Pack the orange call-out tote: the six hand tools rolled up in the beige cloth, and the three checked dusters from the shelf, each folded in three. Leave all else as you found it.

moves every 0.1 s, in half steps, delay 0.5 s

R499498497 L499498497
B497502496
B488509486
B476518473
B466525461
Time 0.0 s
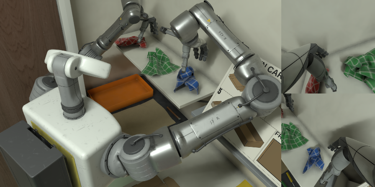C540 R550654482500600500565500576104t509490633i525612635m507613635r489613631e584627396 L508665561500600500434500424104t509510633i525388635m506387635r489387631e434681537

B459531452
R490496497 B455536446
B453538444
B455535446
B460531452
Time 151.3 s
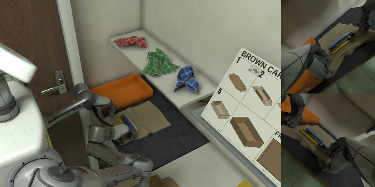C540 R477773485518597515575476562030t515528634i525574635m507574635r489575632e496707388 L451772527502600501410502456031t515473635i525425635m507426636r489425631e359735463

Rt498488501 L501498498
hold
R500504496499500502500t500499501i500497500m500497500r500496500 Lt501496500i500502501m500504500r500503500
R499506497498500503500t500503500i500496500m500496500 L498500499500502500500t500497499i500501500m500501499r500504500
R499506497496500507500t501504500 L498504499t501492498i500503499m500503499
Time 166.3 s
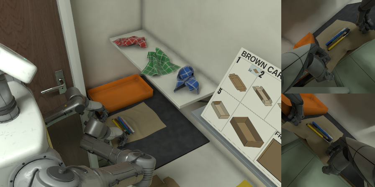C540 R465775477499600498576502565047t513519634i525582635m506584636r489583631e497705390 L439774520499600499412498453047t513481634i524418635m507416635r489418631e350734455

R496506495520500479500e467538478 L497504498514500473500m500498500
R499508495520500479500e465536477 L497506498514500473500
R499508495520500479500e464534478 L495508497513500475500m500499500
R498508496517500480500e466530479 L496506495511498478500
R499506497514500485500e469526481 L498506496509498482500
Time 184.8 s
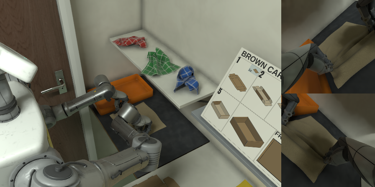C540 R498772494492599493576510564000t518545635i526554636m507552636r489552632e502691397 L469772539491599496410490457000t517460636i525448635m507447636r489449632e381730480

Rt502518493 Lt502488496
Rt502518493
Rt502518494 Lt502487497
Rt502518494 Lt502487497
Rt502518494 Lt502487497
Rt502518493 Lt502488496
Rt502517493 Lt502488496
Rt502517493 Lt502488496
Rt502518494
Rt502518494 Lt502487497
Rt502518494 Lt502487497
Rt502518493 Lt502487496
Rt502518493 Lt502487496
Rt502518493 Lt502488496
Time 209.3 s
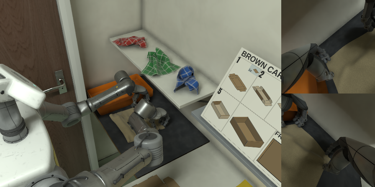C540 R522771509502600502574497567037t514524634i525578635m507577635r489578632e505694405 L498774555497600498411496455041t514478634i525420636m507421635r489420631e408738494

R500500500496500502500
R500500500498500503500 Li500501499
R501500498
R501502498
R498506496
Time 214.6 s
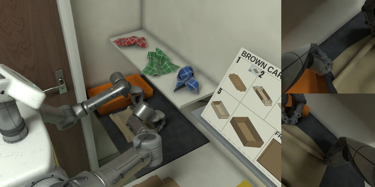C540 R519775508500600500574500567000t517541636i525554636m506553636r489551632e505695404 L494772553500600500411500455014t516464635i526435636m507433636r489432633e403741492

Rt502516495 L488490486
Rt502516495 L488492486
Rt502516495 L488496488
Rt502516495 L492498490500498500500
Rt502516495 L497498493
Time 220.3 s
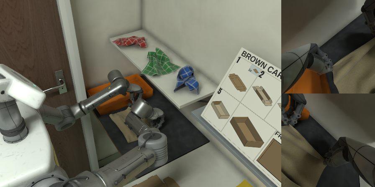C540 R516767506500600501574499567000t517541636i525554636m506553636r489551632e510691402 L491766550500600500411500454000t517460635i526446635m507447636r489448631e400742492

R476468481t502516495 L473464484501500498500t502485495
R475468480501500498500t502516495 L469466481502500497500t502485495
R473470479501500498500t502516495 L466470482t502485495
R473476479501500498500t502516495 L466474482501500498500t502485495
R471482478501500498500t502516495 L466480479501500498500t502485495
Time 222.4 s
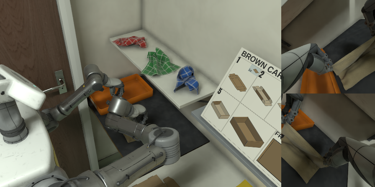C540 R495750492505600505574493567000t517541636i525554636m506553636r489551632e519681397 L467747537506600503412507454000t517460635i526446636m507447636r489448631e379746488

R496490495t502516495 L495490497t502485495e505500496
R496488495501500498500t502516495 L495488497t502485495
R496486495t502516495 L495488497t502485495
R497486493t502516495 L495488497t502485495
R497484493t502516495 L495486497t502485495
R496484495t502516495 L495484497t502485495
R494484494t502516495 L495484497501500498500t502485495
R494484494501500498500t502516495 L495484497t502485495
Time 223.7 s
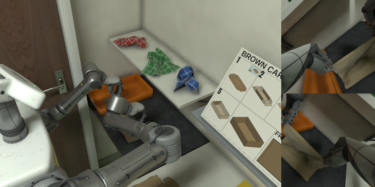C540 R493744491506600506574492567000t517541636i525554636m506553636r489551632e519679397 L466742536507600504412508454000t517460635i526446636m507447636r489448631e379745488

Rt502516495 Lt502485495
Rt502516495 Lt502485495
Rt502516495 Lt502485495
Rt502516495 Lt502485495
Rt502516495 Lt502485495
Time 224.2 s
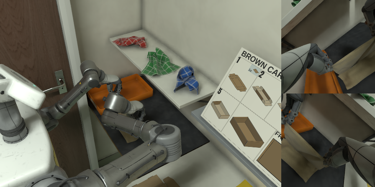C540 R492742491506600506574491566000t517541636i525554636m506553636r489551632e519678397 L465740535507600504412508454000t517460635i526446636m507447636r489448631e379744489

Rt502516495 Lt502485495
Rt502516495 Lt502485495
R493502491501500498500t502516495 L491500495501500498500t502485495
R485506486t502516495 L483504490t502485495
R476508481501500498500t502516495e496506502 L474508485502498497500t502485495
R468508479503498499500t502516495e495506504 L470508480t502485495
R467510478504500498500t502516495 L467510478503496499500t502485495
R465512477502500497500t502516495 L467512478504496498500t502485495
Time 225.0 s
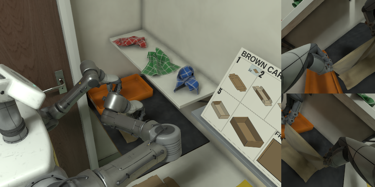C540 R492741491506600506574491566000t517541636i525554636m506553636r489551632e519677397 L465739535507600503412508454000t517460635i526446636m507447636r489448631e379744489

R465514477t502516495 L467514478502498497500t502485495
R467514478501500498500t502516495 L467516478t502485495
R472516481502500497500t502516495 L470518480501500498500t502485495
R474518482502500497500t502516495 L474518482502498497500t502485495
R477520484502500497500t502516495e490512505 L475520483502500497500t502485495
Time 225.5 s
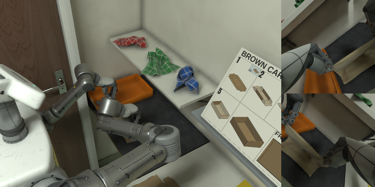C540 R485744487508599508574489566000t517541636i525554636m506553636r489551632e519679397 L458741531509599505413511452000t517460635i526446636m507447636r489448631e372747484

R480522483504500498500t502516495e490512505 L476526486502500497500t502485495
R479526485504500498500t502516495 L476530486502500497500t502485495
R479530485502500497500t502516495 L477532484502500497500t502485495
R480532486502500497500t502516495 L479532485503500495500t502485495
R484532488504500498500t502516495 L482534487t502485495e483512455
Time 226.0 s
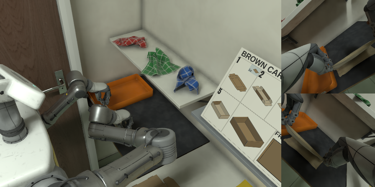C540 R476749482511599510574485566000t517541636i525554636m506553636r489551632e515685399 L450747526513599507414515451000t517460635i526446636m507447636r489448631e361751472

R487530490504500498500t502516495 L487534490502500497500t502485495
R491528492502500497500t502516495 L491532492502500497500t502485495
R495528492502500497500t502516495e492512502 L491530495502500497500t502485495
R496528495t502516495 L495530497t502485495
R498528496502500497500t502516495 L498530496502500497500t502485495
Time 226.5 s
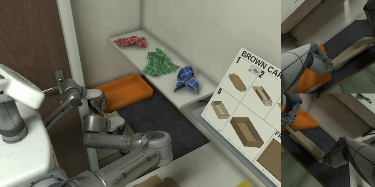C540 R472756479513598512573482566000t517541636i525554636m506553636r489551632e513690400 L445755523516598509414518452000t517460635i526446636m507447636r489448631e355753462

R498530496t502516495 L498530496t502485495
R498528496503500499500t502516495 L498528496t502485495
R499524497503500499500t502516495 L498524496503500499500t502485495
R500520496t502516495 L498522496504500498500t502485495
R500516496501498498500t502516495e496516495 L499516497t502485495
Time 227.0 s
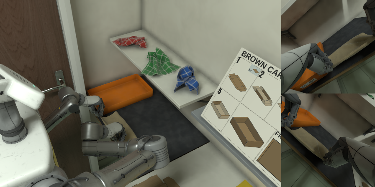C540 R470764478516598515573478565000t517541636i525554636m506553636r489551632e510695401 L442764522519598510415521452000t517460635i526446636m507447636r489448631e352755453

R499508497t502516495e497516493 L499508497t502485495
Rt502516495 Lt502485495
R499498497t502516495 Lt502485495
Rt502516495 Lt502485495
Rt502516495 Lt502485495
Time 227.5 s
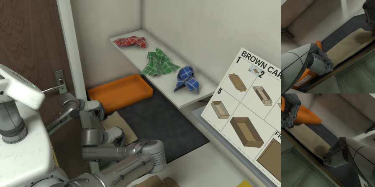C540 R470772478518597516572476565000t517541636i525554636m506553636r489551632e507701400 L442772522521597512415524452000t517460635i526446636m507447636r489448631e350756447

Rt502516495 Lt502485495
Rt502516495 Lt502485495
Rt502516495 Lt502485495
Rt502516495 Lt502485495
Rt502516495 Lt502485495
Rt502516495 Lt502485495
Rt502516495 Lt502485495
Rt502516495 Lt502485495
Rt502516495 Lt502485495
Rt502516495 Lt502485495
Rt502516495 Lt502485495
Rt502516495 Lt502485495
Rt502516495 Lt502485495
Rt502516495 Lt502485495
Rt502516495 Lt502485495
Rt502516495 Lt502485495
Rt502516495 Lt502485495
Rt502516495 Lt502485495
Rt502516495 Lt502485495
Rt502516495 Lt502485495
Rt502516495 Lt502485495
Rt502516495 Lt502485495
Rt502516495 Lt502485495
Rt502516495 Lt502485495
Rt502516495 Lt502485495
Rt502516495 Lt502485495
Rt502516495 Lt502485495
Rt502516495 Lt502485495
Rt502516495 Lt502485495
Rt502516495 Lt502485495
Rt502516495 Lt502485495
Rt502516495 Lt502485495
Rt502516495 Lt502485495
Rt502516495 Lt502485495
Rt502516495 Lt502485495
Rt502516495 Lt502485495
Rt502516495 Lt502485495
Rt502516495 Lt502485495
Rt502516495 Lt502485495
Rt502516495 Lt502485495
Rt502516495 Lt502485495
Rt502516495 Lt502485495
Rt502516495 Lt502485495
Rt502516495 Lt502485495
Rt502516495 Lt502485495
Rt502516495 Lt502485495
Rt502516495 Lt502485495
Rt502516495 Lt502485495
Rt502516495 Lt502485495
Rt502516495 Lt502485495
Rt502516495 Lt502485495
Rt502515495i498492497m500496497r500501500 Lt502486495m500503498
R498500496t500506497i500501500m500504499r500508501e498510496 L498498499t500494498i499499500m500495500r500492501
Rt498491499i501515502m500515500r500520501e498520492 L497500498t498509499i501485501m500484500r500480501
R496500495t497482499i500519500m500520500r500524501 L496500495499500502500t497518499i501479501m500480500r500475500
R496502495t497481499i500523500m500522500r500522500e495524490 L494500494t497519499i500478499m500486499r500484499
R495502497499500502500t498488499i499516497m500513499r500511499e494526487 L494502494i499487499m500488500r500490499
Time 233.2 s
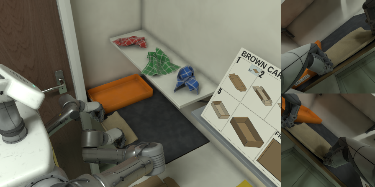C540 R469773478518597516572476565000t517541636i525554636m506553636r489551632e507702399 L442773521521597512415524452000t517460635i526446636m507447636r489448631e350756447

R495504497t499496500e493524489 L495502492t499504500
R493502496r500500499e493522491 L495502492
R491502495e493522491 L494502494499500502500
R493502496499500502500e495522490 L494502494
R494502494e493522489 L492502493
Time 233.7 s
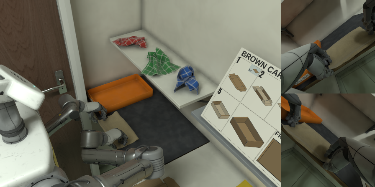C540 R469773477518597516572476565029t514526634i526570637m507573636r489576633e507706397 L441773521520597512415523452030t515474634i526427636m507428635r488425632e350756447

R494502494e493522489 L492502493499500502500
R492500493e492520490 L492500493
R491500495499500502500 L492498493499500502500
R490500494 L492498493
R491500492499500502500 L492498493499500502500
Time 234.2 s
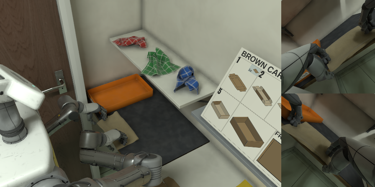C540 R467775477517597515572478566041t514522635i525579635m507579635r489580631e505712394 L440774520519597511415522452041t514478634i525421635m507421636r488421631e349756446

R489498491499500502500 L492498493499500502500
R487498490499500502500 L491498492499500502500
R483498490499500502500 L489498491499500502500
R484498488499500502500 L488498493498500503500
R484498488499500502500 L488498493
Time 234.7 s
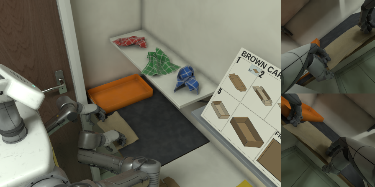C540 R465775475515598514572479566041t514522635i525579635m507579635r489580631e503716392 L438775519518598510415521452041t514478634i525421635m507421636r488421631e347755444

R484500488498500503500 L489500491499500502500
R484500488 L487500490499500502500
R482502487497500501500 L486500489
R480504486497500501500e490504505 L484502488500500504500
R479506488e490504505 L485506486
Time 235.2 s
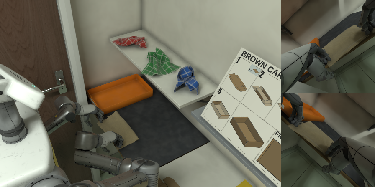C540 R461775473514598513573481566041t514522635i525579635m507579635r489580631e502718392 L435775517516598509414518452041t514478634i525421635m507421636r488421631e345754444

R479506488499500502500e491506504 L485506486499500502500
R482506487 L485506486
R484506488499500502500 L486506489499500502500e496498488
R487504490e489514496 L489504491
R491504492499500502500e489518491 L491502492499500502500
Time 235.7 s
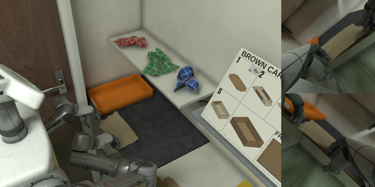C540 R456776470512599511573484566041t514522635i525580635m507579635r489580631e500720393 L431776515513599508414516451041t514478634i525421635m507421636r488421631e342753441

R494502494
hold
hold
R500496500 L502498497
R502490504 L506492494
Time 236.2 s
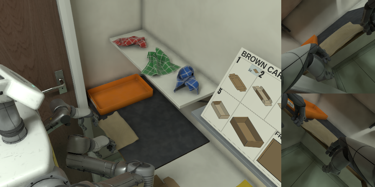C540 R452778468511599510573485566041t514522635i525580635m507579635r489580631e497723391 L428778512512599507414514451041t514478634i525421635m507421636r488421631e340753438

R506484506500498500500 L512484491
R507480509500494500500 L518478490500498500500
R507476511500494500500 L522476487
R511476513500496500500 L522478487500498500500
R513480513500496500500 L520480491
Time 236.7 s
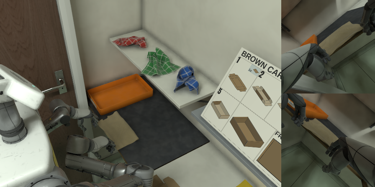C540 R452778468510599510573486566041t514522635i525580635m507579635r489580631e497723392 L428778512512599507414514451041t514478634i525421635m507421636r488421631e340753438

R514488511 L520486498
R517494510 L519492504
R524496514 L519496507
R528498515e513484501 L522498511
R530500516 L522500511
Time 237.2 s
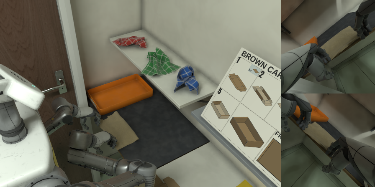C540 R454773472510599510570486570041t514522635i525580635m507579635r489580631e500720393 L433772509512599507415514450041t514478634i525421635m507421636r488421631e345755439

R528500515 L520500510
R522500511 L515500507
R515500507 L510500503
R508502502 L504504500
R503506499 L500506500
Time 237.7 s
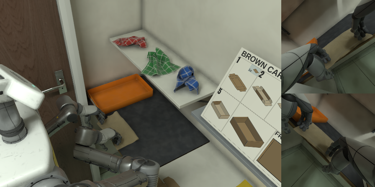C540 R461772476510599510570486570041t514522635i525580635m507579635r489580631e503717392 L439772512512599507414514450041t514478634i525421635m507421636r488421631e350756444

R499510497 L498508499
R499512497 L499510497
R499510497 L499510497
R499506497 L499506497
R498502496 L499502497
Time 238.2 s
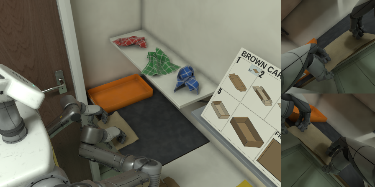C540 R465773478510599510570486570041t514522635i525580635m507579635r489580631e504716392 L441773513512599507414513450041t514478634i525421635m507421636r488421631e352757445

R498502496m500500501 L498502496
R495502497
R493502496i500499501 L498502496
R491502495 L496502495500500500500m499500500
R491502495500498500500i500499500 L496502495
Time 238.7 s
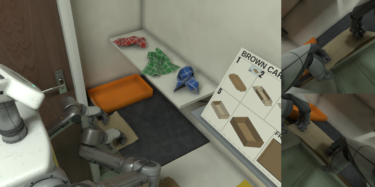C540 R465776478510599510570486570041t514522635i525580635m507579635r489580631e503717391 L441775513512599507415514450041t514478634i525421635m507421635r488421631e352757444

R491504492 L494502494500500500500
R489504491500500500500m500497500e498500503 L493502496
R489504491 L493502496500500500500i499500500m500502500
R489504491500500500500m500495500 L493502496501500498500m500503500
R489504491500500500500m500494499 L494502494
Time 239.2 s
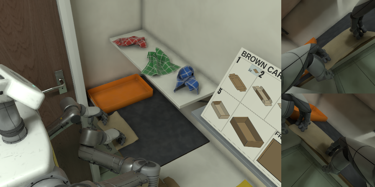C540 R464776478511599511570485570043t514522635i525580636m506581636r489580631e503718392 L441776513513599507415515450042t514478634i525421635m506419635r488421631e351757443

R487504490502500501500 L492502493i500501500
R487504490502500501500m500493499 L492502493501500498500m501503500
R489504491501500498500 L492504493m501504500
R489506491501500498500 L491504492501498498500m501504499
R487506490501500498500 L490506494502500497500m500504499
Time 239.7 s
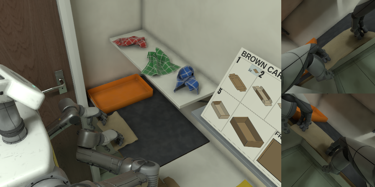C540 R461776476512599512570483570043t514522635i525579635m506582636r489580631e502718392 L440776512514599509415516450042t514478634i524420635m506419636r488421631e350757441

R486510489504500498500 L488508493503500495500i501501500
R487510490505500496500e486522492 L486510492503500495500m500499501e490498473
R489508491505500496500m500502500e484526488 L486512489502500497500m500498501
R489508491505500496500m500504500e484526488 L486514489502500497500i500506499
R489510491e484524488 L487512490i499501500
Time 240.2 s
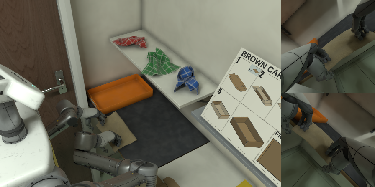C540 R459776475514598514569481569042t514522635i525579635m506581636r489580631e501719392 L438776511516598510415519450041t514478634i524420636m507422635r488421631e348756439

R489512491504500498500e482526487 L487512490502500497500m500499500
R487514490e480526486 L487512490i500499500
R486514489502500497500e480526486 L487514490502500497500i500499500
R487514490e481524489 L487514490
R488516493503500499500e482524487 L487514490501500498500e477490496
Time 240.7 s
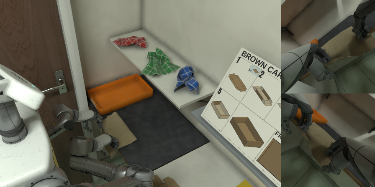C540 R456779473517597517568476569041t514522635i525579635m506579635r489580631e496726389 L435779510521597513416524451040t514478634i525422635m507422636r488421631e344755431

R490512494e483522485 L491512492e474486505
R492508493e485518486 L491510495e478488505
R496504495501500498500 L496504495e488494504
hold
hold
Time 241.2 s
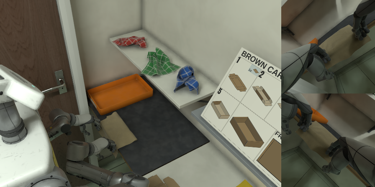C540 R453783471519596519568473568041t514522635i525579635m506579635r489580631e492732386 L432783508523596514417527451041t514478634i525421635m507421636r488421631e341754427

hold
hold
hold
hold
hold
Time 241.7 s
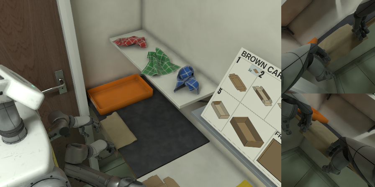C540 R452785470520596520568472568041t514522635i525579635m506579635r489580631e490735384 L431785507523596514417527451041t514478634i525421635m507421636r488421631e337752428

hold
hold
hold
hold
hold
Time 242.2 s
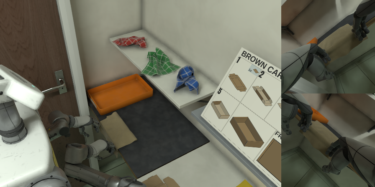C540 R452785470520596520568472568041t514522635i525579635m506579635r489580631e490735384 L431785507523596514417527451041t514478634i525421635m507421636r488421631e337752428

R499496497 L499496497
R501484491499500502500e498510487 L500482496499500502500t500503500i500496500m500496500r500496500
R503470483e498518476 L500466493498500503500t499507500i500493500m500493500r500493500
R506458478499500502500e507510481 L501454491497500505500t498510500i500490500m500490500r500490500
R507452476497498501500 L502448489496500507500t498511500i500490500m500490500r500489500
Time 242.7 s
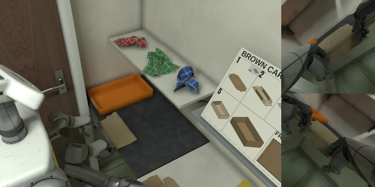C540 R452785471520596520568472568041t514522635i525579635m506579635r489580631e490735384 L431785507523596514417527451041t514478634i525421635m507421636r488421631e337752428

R507448476496498502500 L503446490495500509500t498511500i500489500m500489500r500489500
R509448473 L506448490495500509500i500492500r500492500
R514452473500498500500 L512456488495500509500
R516454473500496500500e528486491 L516464489496500507500
R522456471500496500500e534484490 L530468492496502507500
